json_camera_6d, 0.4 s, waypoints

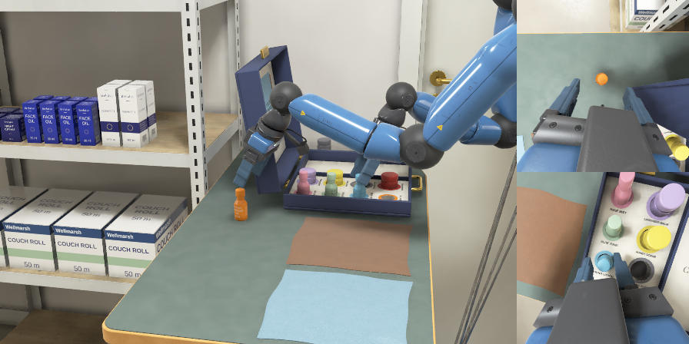R 259 11 1676, -42 88 22, -21 -33 92, 40. L -24 7 1603, -39 78 48, 42 -31 85, 82. Base. Camera 661, -2 -94 -33
{"right": {"position": [0.259, 0.011, 1.676], "rotation": [-0.882, -0.344, -0.321, -0.208, -0.327, 0.922], "gripper": 0.040}, "left": {"position": [-0.024, 0.007, 1.603], "rotation": [-0.818, -0.535, 0.211, 0.424, -0.313, 0.850], "gripper": 0.082}, "base": [0.000, 0.000, 0.000]}

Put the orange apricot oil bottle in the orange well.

{"right": {"position": [0.262, 0.000, 1.674], "rotation": [-0.882, -0.344, -0.321, -0.208, -0.327, 0.922], "gripper": 0.058}, "left": {"position": [-0.024, 0.008, 1.604], "rotation": [-0.818, -0.535, 0.211, 0.424, -0.313, 0.850], "gripper": 0.079}, "base": [0.000, 0.000, 0.000]}
